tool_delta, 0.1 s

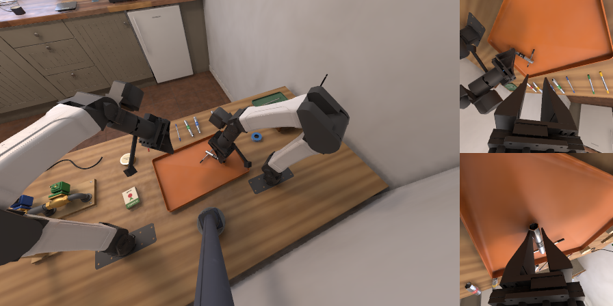R -33 610 335, -45 89 -5, -53 -31 -79, 19. L -222 465 293, 46 85 26, -85 33 41, 30. Camera 630, 0 85 52, 100 0 0

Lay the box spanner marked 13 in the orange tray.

R500502500499500500511 L500500500500500500499
